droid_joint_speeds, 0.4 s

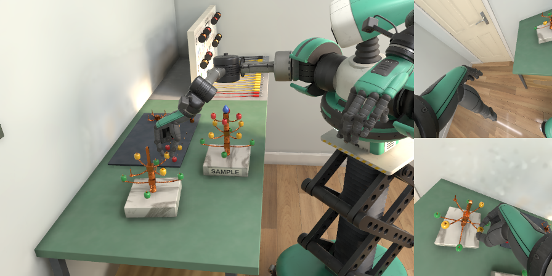R joints 95 48 -79 98 -131 91 -79, 625 -224 970, 20 16 -97, 65 -76 1, 6, tips 15 32 124, 16 60 126, 6 45 63, -10 43 56, -22 41 51. L joints 104 69 -41 121 89 -111 47, 401 269 1187, 0 0 -100, -100 0 0, 96, tips 15 12 123, 21 -106 124, 4 -106 125, -13 -107 122, -28 -104 102. Torso joints 204. Base. Camera 995 698 1537, -43 -77 -47, -86 51 -6

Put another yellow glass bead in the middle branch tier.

[0.06, 0.05, 0.04, 0.05, 0.06, 0.06, -0.05, 0.88, -0.001, -0.015, 0.001, -0.003, 0.014, 0.001, 0.000, 0.000, 0.000, 0.000, 0.000, 0.000, 0.000, 0.000, 0.000, 0.00, 0.00, 0.00, 0.00, 0.00, 0.00, 0.00, 0.00, 0.000, 0.000, 0.000, 0.000, 0.000, 0.000, 0.000, 0.000, 0.000, 0.000, 0.000, 0.000, 0.000, 0.000, 0.000, 0.000, 0.000, 0.000, 0.000]
